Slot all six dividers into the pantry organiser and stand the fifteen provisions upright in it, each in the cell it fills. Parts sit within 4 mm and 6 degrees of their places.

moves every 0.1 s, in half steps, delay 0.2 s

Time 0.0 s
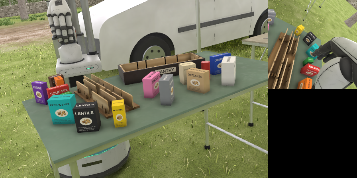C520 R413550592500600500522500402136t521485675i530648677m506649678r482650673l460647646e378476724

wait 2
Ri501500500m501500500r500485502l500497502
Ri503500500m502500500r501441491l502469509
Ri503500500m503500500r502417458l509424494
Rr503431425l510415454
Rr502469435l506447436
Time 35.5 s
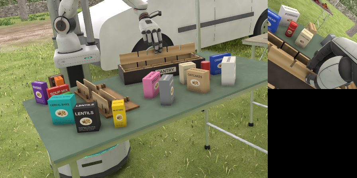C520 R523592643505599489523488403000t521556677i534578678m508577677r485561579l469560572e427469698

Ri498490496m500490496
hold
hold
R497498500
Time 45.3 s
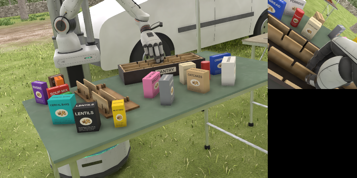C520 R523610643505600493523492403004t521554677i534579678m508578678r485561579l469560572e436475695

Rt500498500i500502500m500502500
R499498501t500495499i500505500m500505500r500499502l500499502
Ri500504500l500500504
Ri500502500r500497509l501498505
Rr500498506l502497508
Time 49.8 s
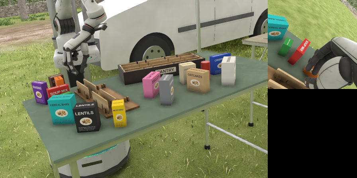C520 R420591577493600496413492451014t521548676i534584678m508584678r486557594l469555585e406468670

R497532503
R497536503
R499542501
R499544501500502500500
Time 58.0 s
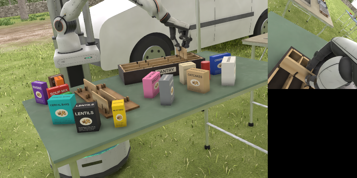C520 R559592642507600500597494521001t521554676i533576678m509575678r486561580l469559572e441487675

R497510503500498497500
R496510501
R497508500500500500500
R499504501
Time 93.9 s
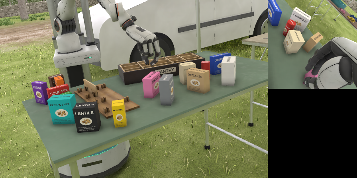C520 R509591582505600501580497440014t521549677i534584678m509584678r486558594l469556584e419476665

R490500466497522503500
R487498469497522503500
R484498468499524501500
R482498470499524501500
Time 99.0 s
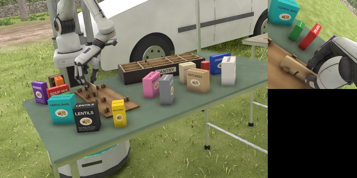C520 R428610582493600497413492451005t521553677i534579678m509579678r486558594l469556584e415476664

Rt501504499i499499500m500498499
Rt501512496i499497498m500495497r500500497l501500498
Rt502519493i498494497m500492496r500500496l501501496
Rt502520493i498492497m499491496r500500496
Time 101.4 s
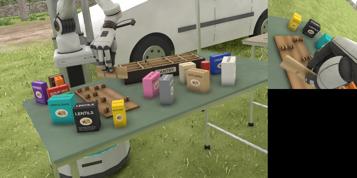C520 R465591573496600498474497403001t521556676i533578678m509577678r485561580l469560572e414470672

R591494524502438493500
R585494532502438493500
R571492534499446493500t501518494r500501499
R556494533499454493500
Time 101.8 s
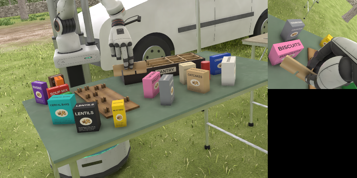C520 R486591578499600499522500402001t521556676i533578678m509577678r485561580l469560572e415470673

R542496532502462493500
R533496529503468494500
R525496526502474496500
R521498525499476496500
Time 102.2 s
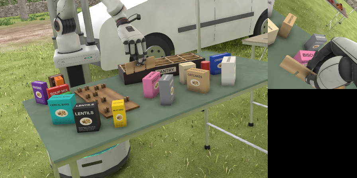C520 R497590584501600499550499413001t521556677i533578678m509578678r486561580l469560572e415470674

R516498526500478497500
R515498524502482496500
R511498523502484496500
R511498523501482499500
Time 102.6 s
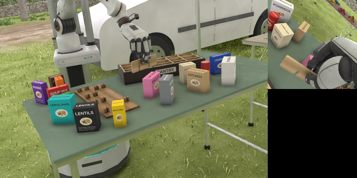C520 R502589589503600499564497423001t521556677i533578678m509578678r486561580l469560572e414469674

R511498523501482499500
R511498523502484496500
R508498523500484497500
R508496526501482499500
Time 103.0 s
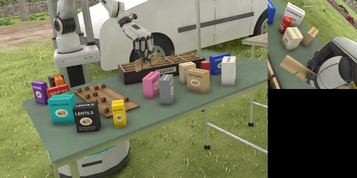C520 R505589594504600499573497432001t521556677i533578678m509578678r486561580l469560572e414469675

R509496527501480499500
R509496527500480497500
R508498531500478497500
R506498536500476497500
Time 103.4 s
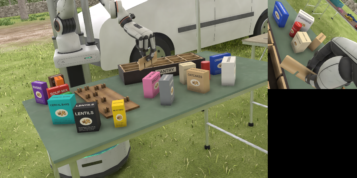C520 R507589599505600500582496444001t521556677i533578678m509578678r486561580l469560572e414469675

R507496540500472497500
R507496543500468497500
R506496550500464497500
R503496558500460497500
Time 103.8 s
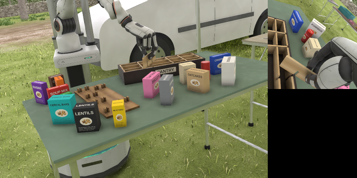C520 R509589608506600500592494462001t521556677i533578678m509578678r486561580l469560572e413468676

R500498566499456496500
R497500569499452496500
R495504568500450497500
R494510564500452497500
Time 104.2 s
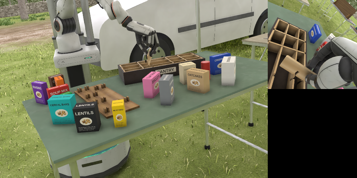C520 R510588621509600500599491494001t521556677i533578678m509578678r486561580l469560572e412467678

R492516546500466497500
R492516527501482499500
R494510511
R497502503503498500500
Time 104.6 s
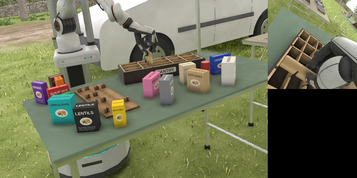C520 R510591631510599501597490520001t521556677i533578678m509578678r486561580l469560572e413468677

hold
hold
R499500501
R499504501
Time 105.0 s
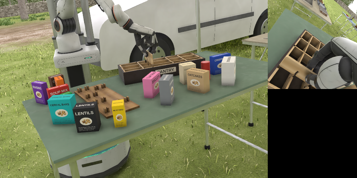C520 R510592632510599502597490521001t521556677i533578678m509578678r486561580l469560572e414468676

R499508501500498503500
R499510501
R499512501
R499514501
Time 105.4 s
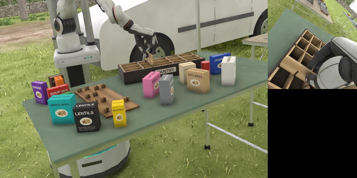C520 R510594632509600502597491522001t521556677i533578678m509578678r486561580l469560572e415469675

R497510500
R497506500
hold
hold
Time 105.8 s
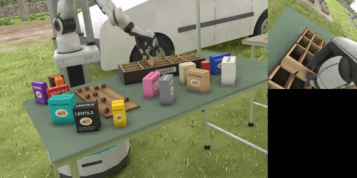C520 R510596631509600502597491522001t521556677i533578678m509577678r486561580l469560572e416470674

hold
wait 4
R499502501
R499508501
R499524501
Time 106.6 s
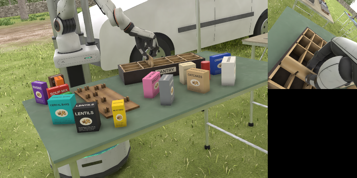C520 R510597631509600502597491522001t521556677i533578678m509577678r486561580l469560572e416470674

R499538501
R499546501
R497544500
R497530500
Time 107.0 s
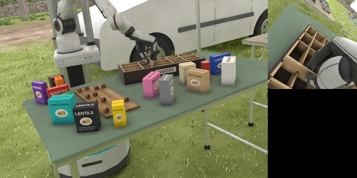C520 R510605631509600502597491522001t521556677i533578678m509577678r486561580l469560572e420474671

R499516501t500513496i499494498m500493497
R497504503t500504499i500498499m500498499
Rt500499500i500501500m500501500
Rt500499500
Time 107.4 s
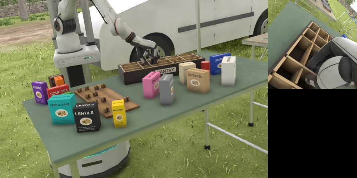C520 R510610631509600502597491522002t521555677i534578678m509578678r486561580l469560572e421476669

Rt500499500i500502500m500502500
Rt500498500i500502500m500502500
Rt500495500i500505500m500505500r500499502l500499502
Ri500504500r500500505
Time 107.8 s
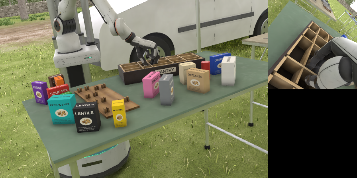C520 R510610631509600502597491522006t521553677i534580678m509580678r486561580l469560572e421475669

Rr500498505l501497507
Rr500497509l502496506
Rl501498507
Rr500501505l501500505
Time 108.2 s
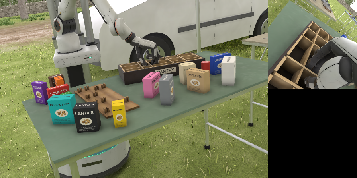C520 R510610631509600502597491522014t521549677i534584678m509584678r486559586l469556578e421475669

Rr500500503l500501504
Rr500500503l501500502
Rr500499502
Rr500499501
R499496501
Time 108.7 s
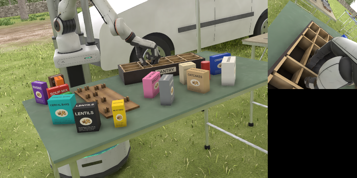C520 R510610631509600502597491522015t521548677i534584678m509584678r486558593l470556584e421475669

R499482501l500500501
R497464500t500498500i500502500m500502500
R492444497500502500500t500492500i500508500m500508500
R482432490500506500500t500487500i500513500m500513500
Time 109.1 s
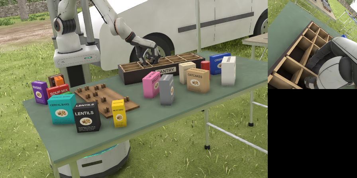C520 R510607631509600502597491522015t521548677i534584678m509584678r486557594l470555585e420474670

R462442475500512500500t501486500i500514500m500514500
R443462460501518501500
R428480447503524503500
R419490441501528504500t500499500
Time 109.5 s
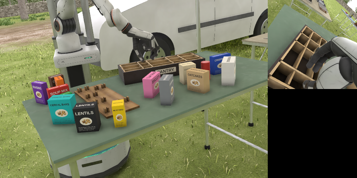C520 R504595627509600501598491515043t521534677i534599678m509599678r486557594l470556585e411468675

R414494438501528504500
R415494440501528504500
R414494438501528504500
R414494438501528504500
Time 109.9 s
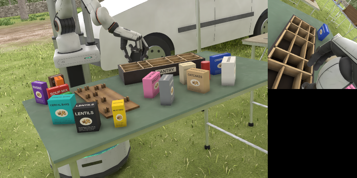C520 R487593614508600501600492494048t522532677i534601678m509601678r486557594l470556585e403465676

R414494438501528504500
R414496438501528504500
R414494438500530506500
R415494440498528504500
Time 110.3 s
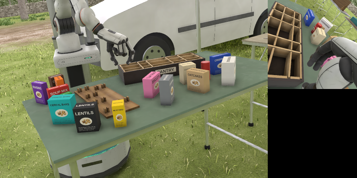C520 R468592601507600502596494473048t522532677i534601678m509601678r486557594l470556585e396464675

R415494440500528503500
R414494438501530504500
R414494438500528506500
R414494438498528504500
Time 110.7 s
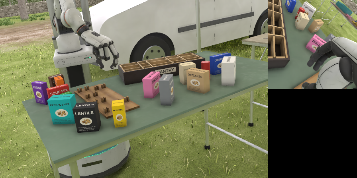C520 R450591587506600502588496452048t522532677i534601678m509601678r486557594l470556585e391463674

R417494438498528504500
R418494440498528504500
R415496440498528504500
R415494437498530504500
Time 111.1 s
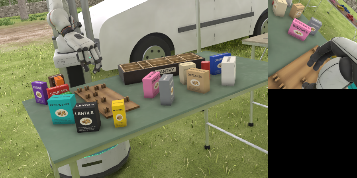C520 R431589573504600501575498434048t522532677i534601678m509601678r486557594l470556585e387464671

R417496438498530504500
R418496440498528504500
R421498443498526504500
R426500446498524504500
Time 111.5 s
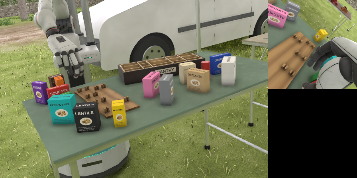C520 R413589559502600501559499419048t522532677i534601678m509601678r486557594l470556585e383466667

R449502463498518504500
R469502479497512503500
R486502491
hold
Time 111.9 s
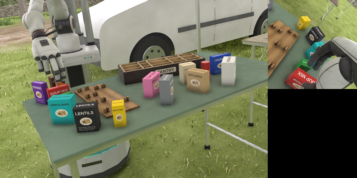C520 R399589549501600501545500411048t522532677i534601678m509601678r486557594l470556585e381469663

hold
R501498501
hold
hold
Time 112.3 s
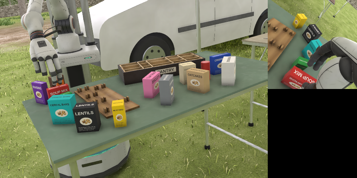C520 R398590548500600500544500410048t522532677i534601678m509601678r486557594l470556585e381469662

hold
R501498501
hold
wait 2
R499504501
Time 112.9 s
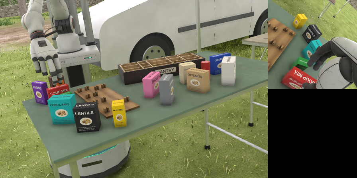C520 R398590548500600500544500410048t522532677i534601678m509601678r486557594l470556585e381469662

R500512503
R498526504
R498534504t500504500i500497500m500497500
R499540501t500504500i500499500m500498500l500500499
R499538501t500510498i499496499m500496499r500501497l500500497
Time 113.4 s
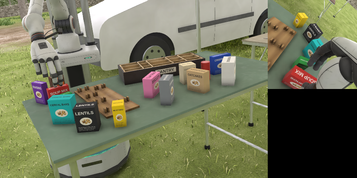C520 R398594549500600500544500410047t522532677i534601678m509601678r486557594l470556585e381470660

R500528503500500500500t500502500i500499500m500499500r499500500l501500500
R500516503t500499500i500498500m500499500r500500501l501500501
hold
Rt500498500
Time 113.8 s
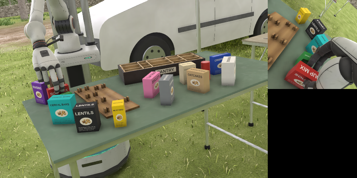C520 R398602549500600500544500410038t522539676i533598678m509598678r486557593l470555584e381473656

R499498501
Rt500502500i500498500m500497500
Rt500505500i500496500m500495500
Ri500496500m500495500
